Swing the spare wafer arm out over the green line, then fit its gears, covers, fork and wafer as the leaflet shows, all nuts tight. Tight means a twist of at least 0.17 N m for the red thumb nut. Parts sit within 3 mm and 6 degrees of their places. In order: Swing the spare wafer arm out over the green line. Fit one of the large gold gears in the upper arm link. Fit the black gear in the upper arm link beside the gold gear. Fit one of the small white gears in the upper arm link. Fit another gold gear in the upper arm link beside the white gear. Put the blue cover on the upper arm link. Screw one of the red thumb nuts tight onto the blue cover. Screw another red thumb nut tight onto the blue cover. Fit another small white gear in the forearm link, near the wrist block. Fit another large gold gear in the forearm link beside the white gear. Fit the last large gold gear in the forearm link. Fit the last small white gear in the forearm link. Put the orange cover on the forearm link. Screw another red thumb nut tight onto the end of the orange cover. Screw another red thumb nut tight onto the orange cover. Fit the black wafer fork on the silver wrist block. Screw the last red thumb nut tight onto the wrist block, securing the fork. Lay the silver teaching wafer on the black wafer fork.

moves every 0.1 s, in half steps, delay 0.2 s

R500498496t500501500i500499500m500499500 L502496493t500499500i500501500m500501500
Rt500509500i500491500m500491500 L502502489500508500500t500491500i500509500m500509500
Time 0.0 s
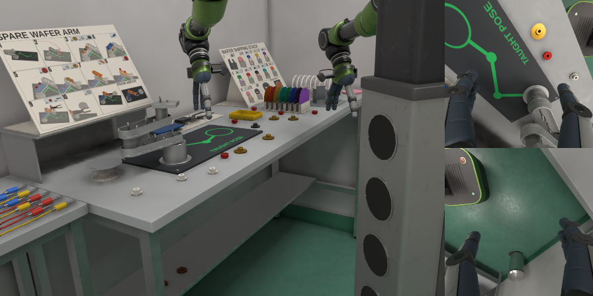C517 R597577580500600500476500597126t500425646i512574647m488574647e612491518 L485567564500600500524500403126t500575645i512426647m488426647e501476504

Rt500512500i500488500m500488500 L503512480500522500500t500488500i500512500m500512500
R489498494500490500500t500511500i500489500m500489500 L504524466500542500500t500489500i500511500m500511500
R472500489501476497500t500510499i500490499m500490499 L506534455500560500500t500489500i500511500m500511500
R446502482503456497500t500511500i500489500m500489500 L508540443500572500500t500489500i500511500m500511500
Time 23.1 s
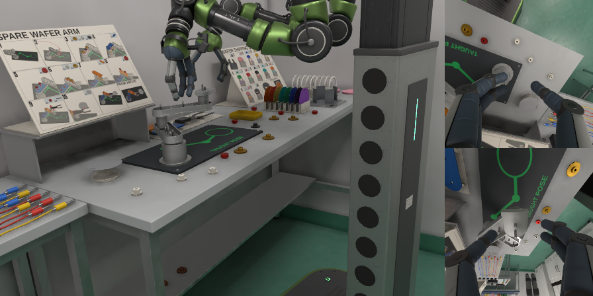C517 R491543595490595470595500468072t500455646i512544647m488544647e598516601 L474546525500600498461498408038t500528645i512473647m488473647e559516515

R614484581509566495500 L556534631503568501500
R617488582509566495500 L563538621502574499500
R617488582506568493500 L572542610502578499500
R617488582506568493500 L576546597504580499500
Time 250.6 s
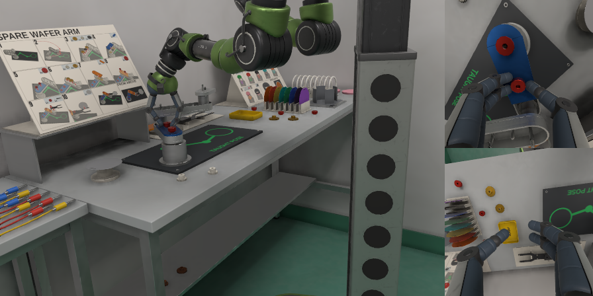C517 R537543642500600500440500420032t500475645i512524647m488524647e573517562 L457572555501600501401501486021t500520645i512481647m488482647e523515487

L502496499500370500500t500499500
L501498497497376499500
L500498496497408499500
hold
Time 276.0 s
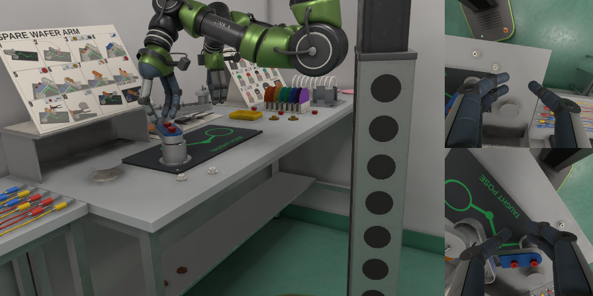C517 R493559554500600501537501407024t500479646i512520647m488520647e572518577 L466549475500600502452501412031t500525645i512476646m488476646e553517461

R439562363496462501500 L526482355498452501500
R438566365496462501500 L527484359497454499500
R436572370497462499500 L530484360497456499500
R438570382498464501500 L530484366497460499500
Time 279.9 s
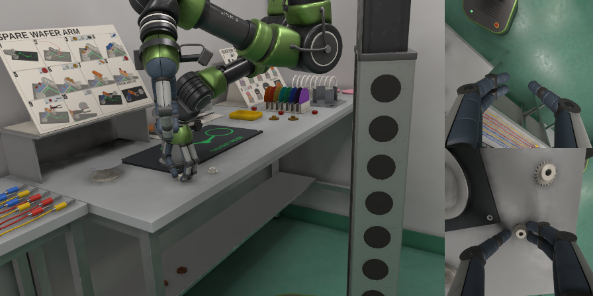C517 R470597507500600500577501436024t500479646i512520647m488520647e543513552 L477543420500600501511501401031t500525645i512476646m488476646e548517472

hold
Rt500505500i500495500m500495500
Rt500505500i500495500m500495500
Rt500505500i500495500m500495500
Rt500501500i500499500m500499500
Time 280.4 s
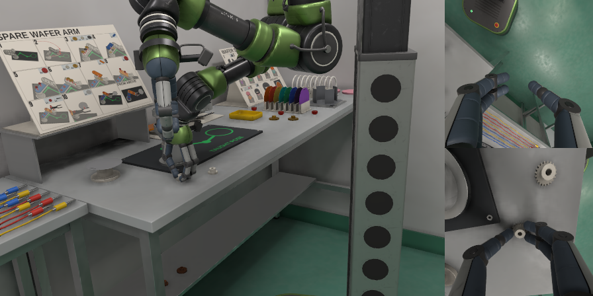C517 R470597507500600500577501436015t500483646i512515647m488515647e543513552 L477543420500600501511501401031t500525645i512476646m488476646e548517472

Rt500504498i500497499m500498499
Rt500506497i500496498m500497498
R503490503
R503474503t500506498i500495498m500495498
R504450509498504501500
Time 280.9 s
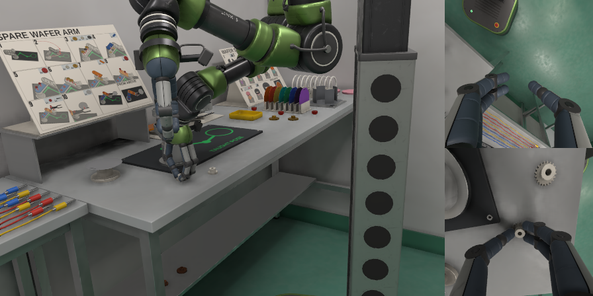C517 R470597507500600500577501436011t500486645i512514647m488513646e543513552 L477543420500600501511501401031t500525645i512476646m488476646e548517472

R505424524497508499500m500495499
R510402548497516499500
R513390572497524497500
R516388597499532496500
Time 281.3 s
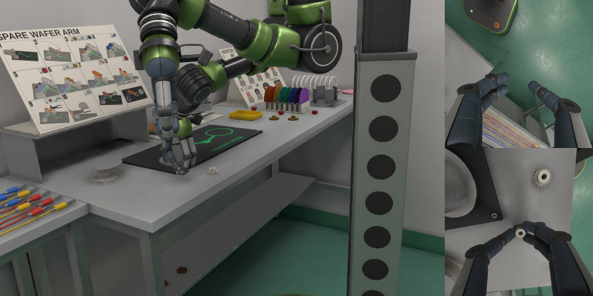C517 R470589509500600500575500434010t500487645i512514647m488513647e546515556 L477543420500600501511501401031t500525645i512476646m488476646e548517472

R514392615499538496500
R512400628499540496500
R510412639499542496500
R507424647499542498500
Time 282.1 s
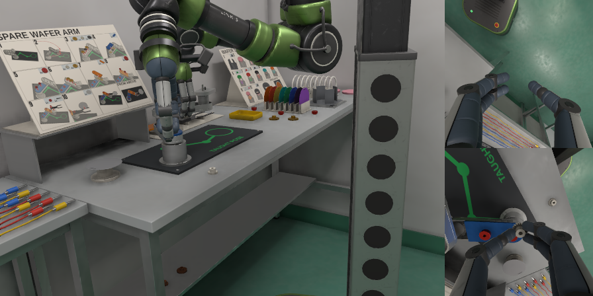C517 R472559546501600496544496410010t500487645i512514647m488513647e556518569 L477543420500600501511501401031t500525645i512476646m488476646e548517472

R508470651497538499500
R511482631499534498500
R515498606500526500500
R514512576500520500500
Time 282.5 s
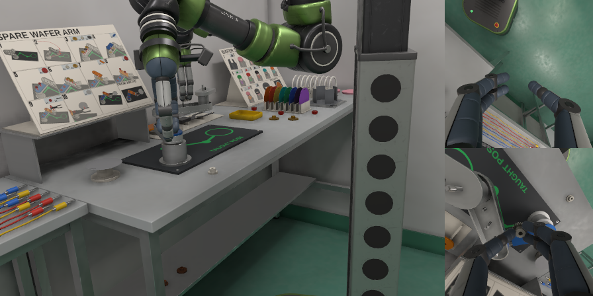C517 R472553571501600493523493403010t500487645i512514647m488513647e558518572 L477543420500600501511501401031t500525645i512476646m488476646e548517472

R512520547
R507520525
R504516511
hold
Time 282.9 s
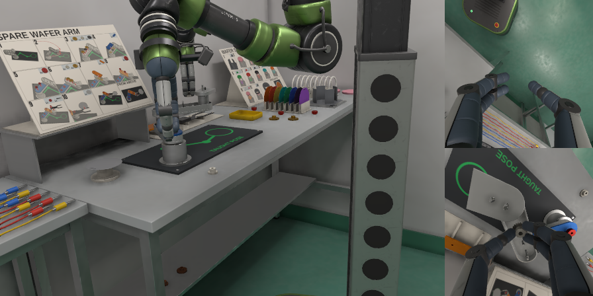C517 R474555582501600492513492401010t500487645i512514647m488513647e560518573 L477543420500600501511501401031t500525645i512476646m488476646e548517472

hold
hold
R503500501
hold
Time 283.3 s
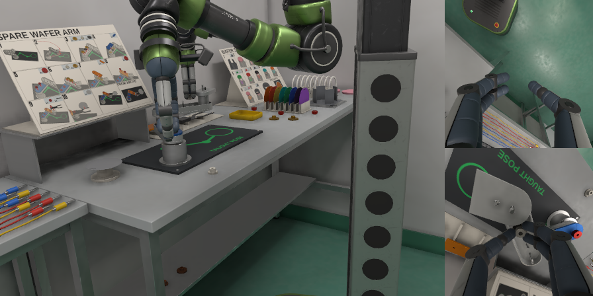C517 R474557583501600493512493401010t500487645i512514647m488513647e560518573 L477543420500600501511501401031t500525645i512476646m488476646e548517472

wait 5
R502500499
R499504496502502499500
R500506496
R503508497
R506510500
R509510501
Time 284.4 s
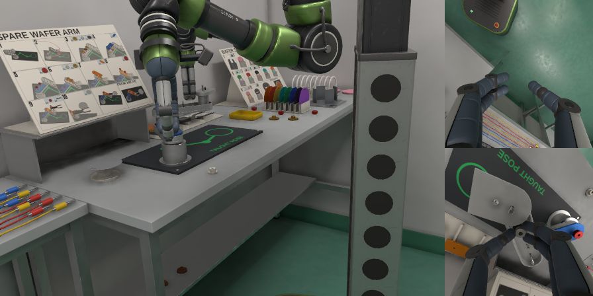C517 R474557583501600493512493401010t500487645i512514647m488513647e560518573 L477543420500600501511501401031t500525645i512476646m488476646e548517472

R511510502
R512508504
R510508503
R508510503
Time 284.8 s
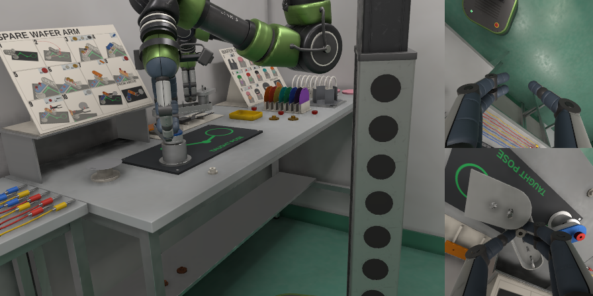C517 R475559583501600493511493401010t500487645i512514647m488513647e561518573 L477543420500600501511501401031t500525645i512476646m488476646e548517472

R505512502500502500500
R505512502500510500500
R504512500500516500500
R504510500500518500500
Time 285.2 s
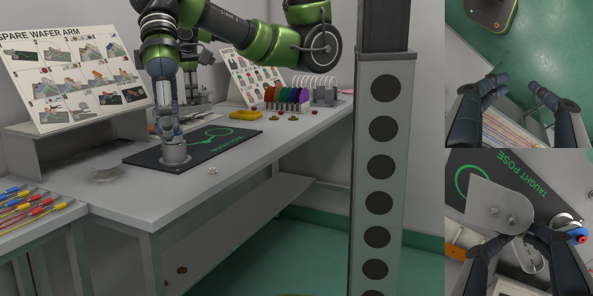C517 R475561583501600493511493401010t500487645i512514647m488513647e562518573 L477543420500600501511501401031t500525645i512476646m488476646e548517472

R502512499500518500500
R502512499500514500500
R502510499500510500500
R503506501500506500500
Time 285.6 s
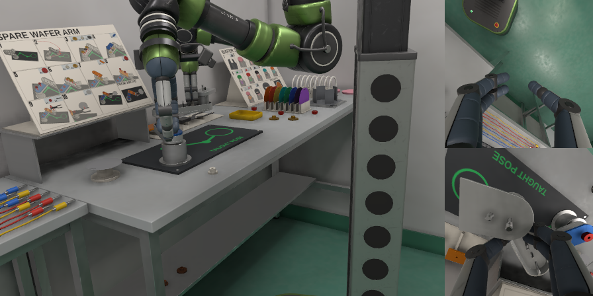C517 R476563583500600493501493400010t500487645i512514647m488513647e561518573 L477543420500600501511501401031t500525645i512476646m488476646e548517472

hold
R503500501
hold
hold
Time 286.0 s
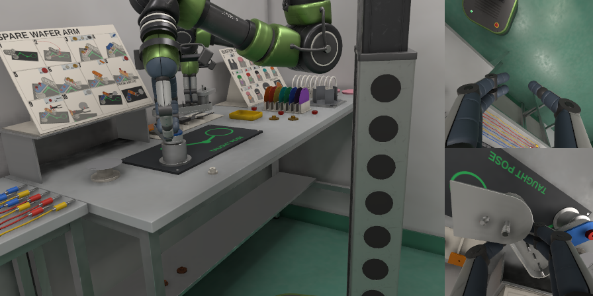C517 R476564583500600493498493400009t500487645i512514647m488513647e561518573 L477543420500600501511501401031t500525645i512476646m488476646e548517472

Rt500504499i500496499m500496499
Rt500500499i500499499m500500499
Rt500496500i500502499m500503499
Rt500494501i500503500m500504500
Rt500493501i500504500m500504500
Rt500493502
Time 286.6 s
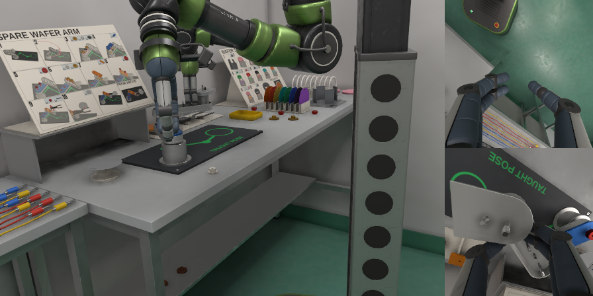C517 R476564583500600493498493400011t500487644i512515646m488514646e561518573 L477543420500600501511501401031t500525645i512476646m488476646e548517472

R500490500t500492502i500504501m500501500
R498474501t500492502i500505501
R492454501t500492502
R485434501i500502501
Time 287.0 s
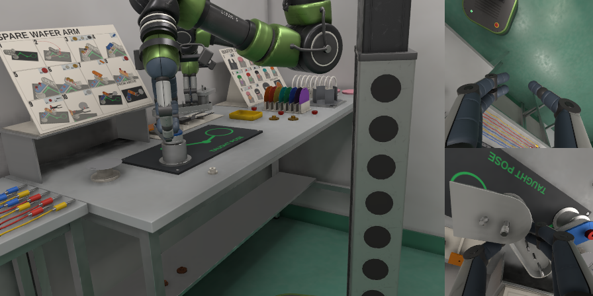C517 R476563583500600493498493400016t500484645i512516646m488518647e560518573 L477543420500600501511501401031t500525645i512476646m488476646e548517472

R485424516500498500500t500500501i500499500
R488418541500494500500t500503499
R502426572502496499500t500504499
R523444594503502501500
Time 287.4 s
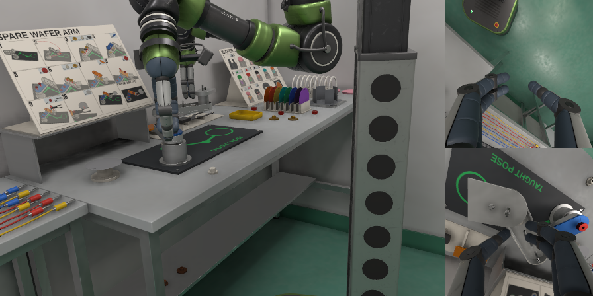C517 R473553584500600493498493400023t500478647i512519647m488518647e556518573 L477543420500600501511501401031t500525645i512476646m488476646e548517472

R553468604504514500500
R585492605504526500500
R608510598504536499500
R620524589502542499500
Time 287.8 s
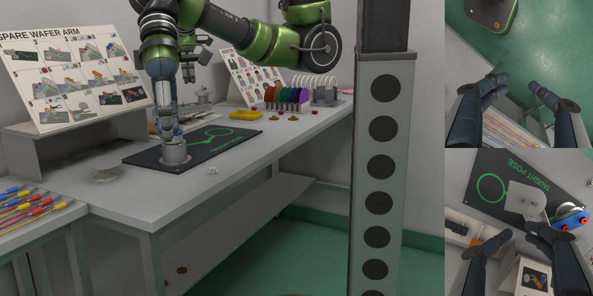C517 R477545598500600494496494400020t500481646i512518647m488517647e558518574 L477543420500600501511501401031t500525645i512476646m488476646e548517472

R625536581502546499500
R625544576504548499500
R625552574504548499500
R624556573504548499500
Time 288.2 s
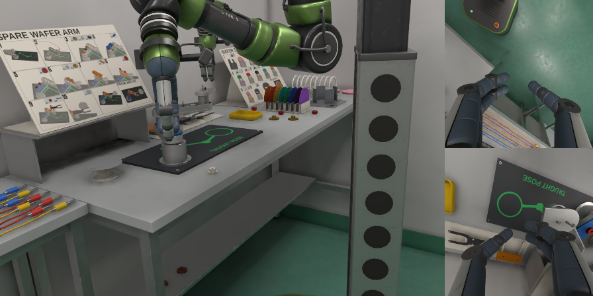C517 R495549613499600495474495404020t500481646i512518647m488517647e570518571 L477543420500600501511501401031t500525645i512476646m488476646e548517472

R626560572504548499500
R627562569503548497500
R626564567503546497500
R626564567503546497500
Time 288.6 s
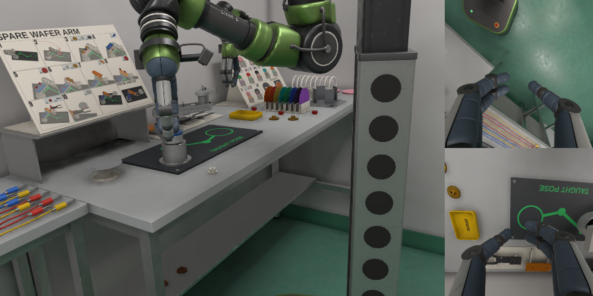C517 R514558625498600496450496414020t500481646i512518647m488517647e578517564 L477543420500600501511501401031t500525645i512476646m488476646e548517472

R628564565503546497500
R628564565503548497500
R628566565503548497500
R628566565503546497500
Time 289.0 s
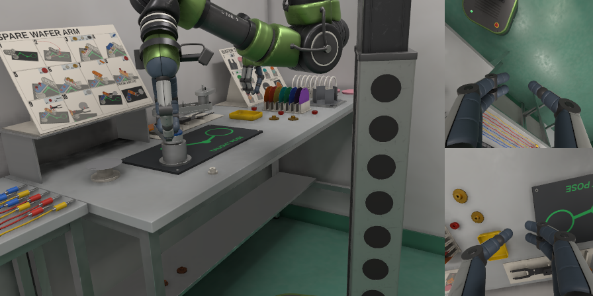C517 R534568636498600497430497429020t500481646i512518647m488517647e577516558 L477543420500600501511501401031t500525645i512476646m488476646e548517472

R624564562503544497500
R616558556503540497500
R601550547503536497500
R581540540503528497500
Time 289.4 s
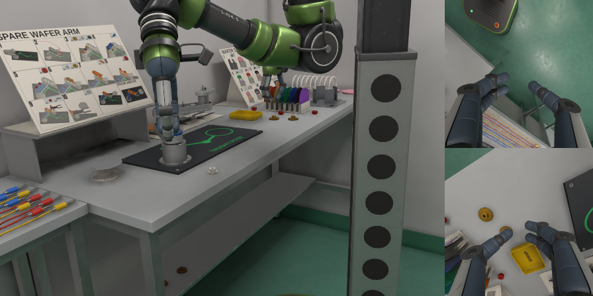C517 R553578646499600498414498449020t500481646i512518647m488518647e570517558 L477543420500600501511501401031t500525645i512476646m488476646e548517472

R561530530501522497500
R543522522501516497500
R528514513
R517508506502506499500
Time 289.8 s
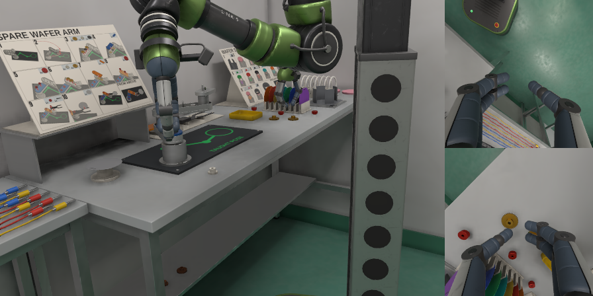C517 R566584652499600499407499463020t500481646i512518647m488517647e567518563 L477543420500600501511501401031t500525645i512476646m488476646e548517472

hold
hold
R503500501
hold
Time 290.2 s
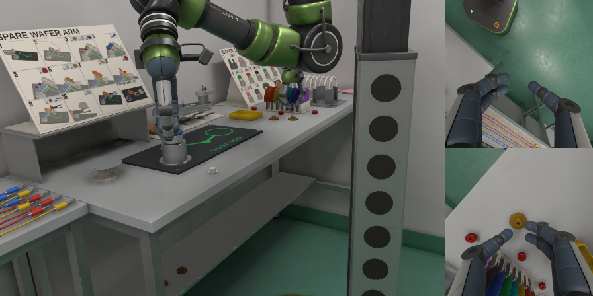C517 R569586653500600500406500466020t500481646i512518647m488518647e567518563 L477543420500600501511501401031t500525645i512476646m488476646e548517472

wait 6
R501500497
hold
hold
R499500498t500492500i500508500m500509500
Rt500491500i500509500
Rm500508500
hold
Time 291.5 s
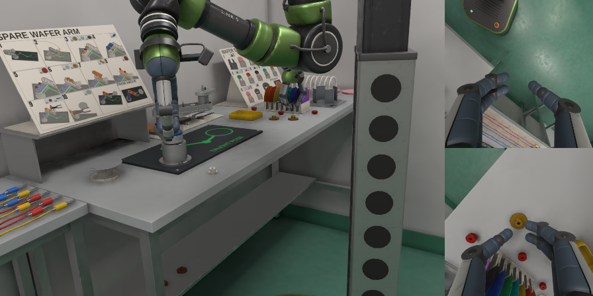C517 R569586653500600500406500466027t500478646i512521647m488521647e567518563 L477543420500600501511501401031t500525645i512476646m488476646e548517472

hold
hold
R502506499
R504520499
R504536499
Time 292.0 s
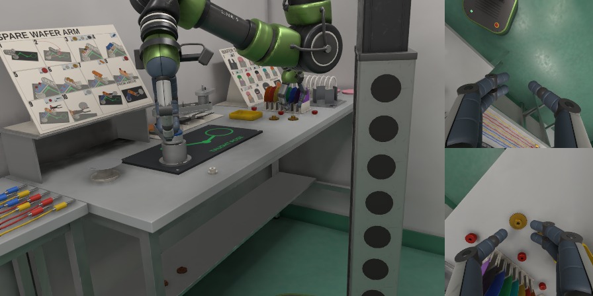C517 R569586653500600500406500466038t500472646i512527647m488527647e567518563 L477543420500600501511501401031t500525645i512476646m488476646e548517472

R502546499
R502548499
R502544499
R502534499
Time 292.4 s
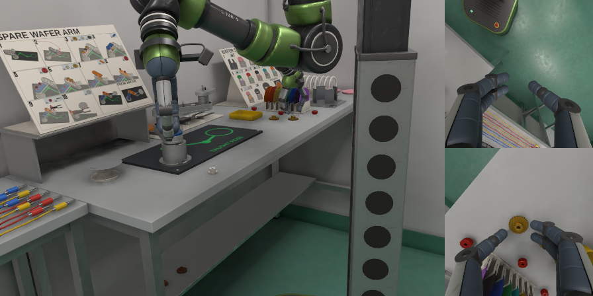C517 R569592653500600500406500466038t500472646i512527647m488527647e567518565 L477543420500600501511501401031t500525645i512476646m488476646e548517472

R502524499
R502516499
hold
hold
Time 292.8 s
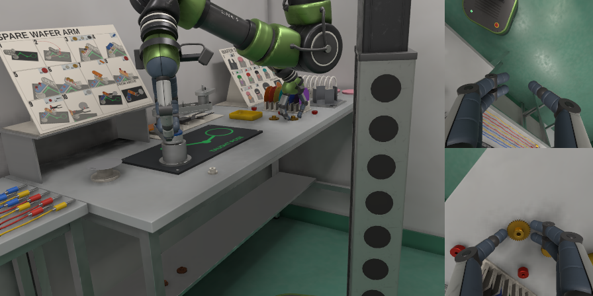C517 R569597653500600500406500466038t500472646i512527647m488527647e566518566 L477543420500600501511501401031t500525645i512476646m488476646e548517472

hold
hold
R502500499
R502496499
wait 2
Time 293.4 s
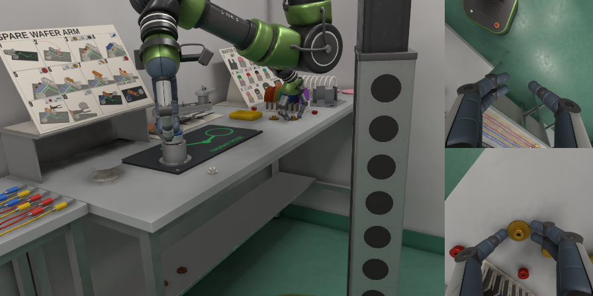C517 R569597653500600500406500466038t500472645i512527647m488527647e566518566 L477543420500600501511501401031t500525645i512476646m488476646e548517472

hold
hold
R499498498t500505500i500495500m500495500
hold
R500498500t500505500i500495500m500495500
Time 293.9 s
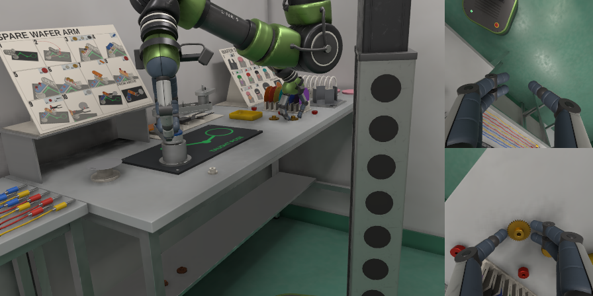C517 R569596653500600500406500466036t500473646i512526647m488526647e566518565 L477543420500600501511501401031t500525645i512476646m488476646e548517472

Rt500505500i500495500m500495500
Rt500499500i500495500m500495500
Rt500499500i500495500m500495500
Ri500495500m500495500
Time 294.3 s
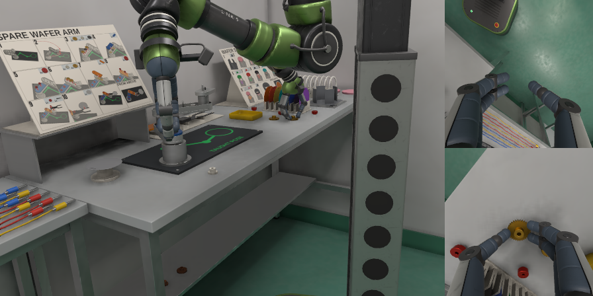C517 R569596653500600500406500466025t500478646i512520647m488520647e566518565 L477543420500600501511501401031t500525645i512476646m488476646e548517472

Ri500495500m500495500
Ri500495500m500499500
Rt500501500i500499500m500499500
Rt500507498i500495498m500495498
Rt500514495i500491496m500490496
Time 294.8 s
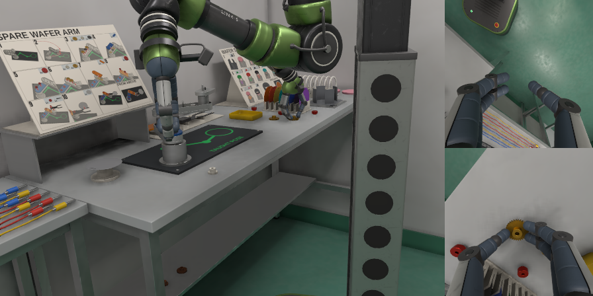C517 R569596653500600500406500466021t500478645i512515647m488516647e566518565 L477543420500600501511501401031t500525645i512476646m488476646e548517472

Rt500517493i500487494m500486494
Rm500487495
R502490499i500487495
R502472499t500516494
R489450494500496500500
R466432483500488500500
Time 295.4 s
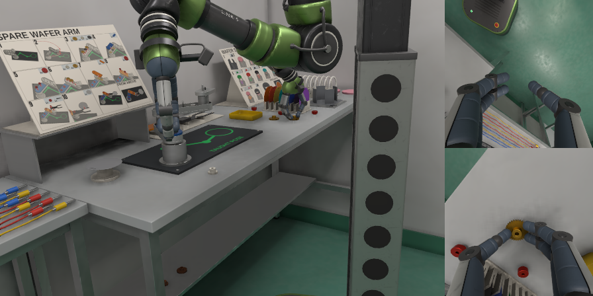C517 R569595653500600500406500466020t500479645i512515647m488516647e566518565 L477543420500600501511501401031t500525645i512476646m488476646e548517472

R438422468500478500500
R412420454500470500500
R393422444500462500500
R383426440500460500500
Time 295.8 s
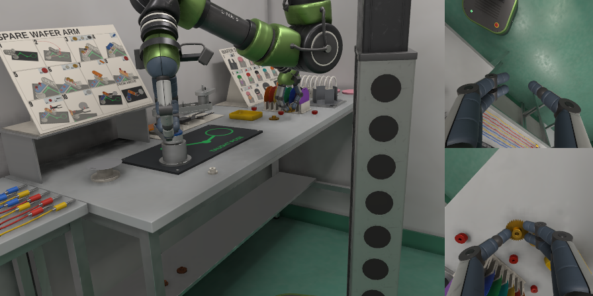C517 R561584649500600500409500458020t500479645i512515647m488516647e569517560 L477543420500600501511501401031t500525645i512476646m488476646e548517472

R380428439499458503500
R380430437499456503500
R379430435499456503500
R380432432498454501500
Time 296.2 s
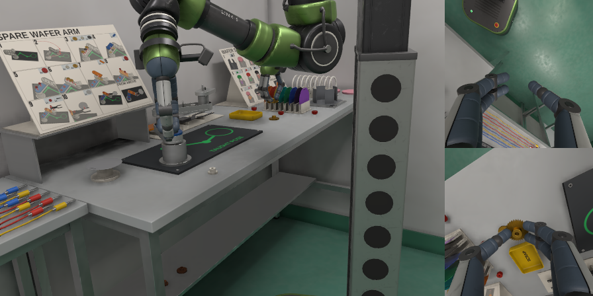C517 R542572640501600501421501438020t500479645i512515647m488516647e576516557 L477543420500600501511501401031t500525645i512476646m488476646e548517472

R380434432498454501500
R380434432498454501500
R381436430497454503500
R380436428497452503500
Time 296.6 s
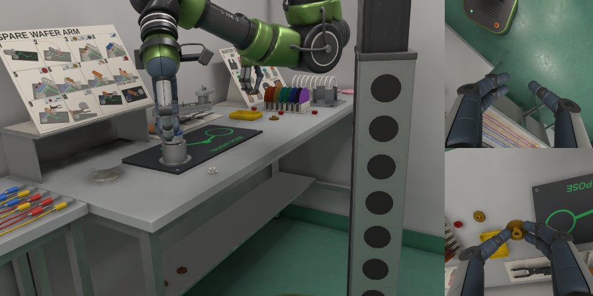C517 R523562629501600501439501421020t500479645i512515647m488516647e579517562 L477543420500600501511501401031t500525645i512476646m488476646e548517472

R382438425499452503500
R380440426498452501500
R381444423498452501500
R380448422498452501500
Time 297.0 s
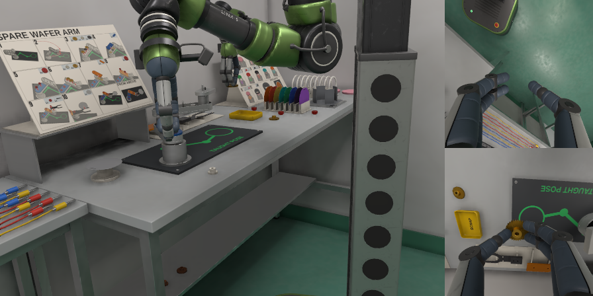C517 R505552618501600501461501408020t500479645i512515647m488516647e574518569 L477543420500600501511501401031t500525645i512476646m488476646e548517472

R381456419498450501500
R382462415498450501500
R390476407498446501500
R399490399499444503500
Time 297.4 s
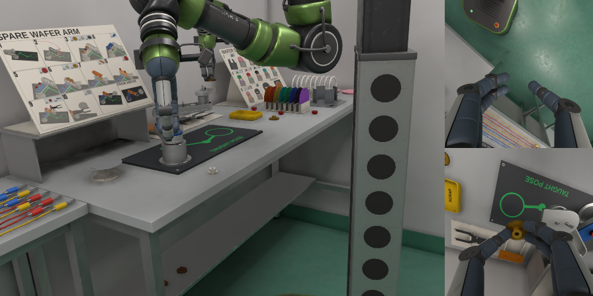C517 R486545605501600501487501401020t500479645i512515647m488516647e563518573 L477543420500600501511501401031t500525645i512476646m488476646e548517472

R418510397499444503500
R438528399499446503500
R458540413498454501500
R476546432498464501500
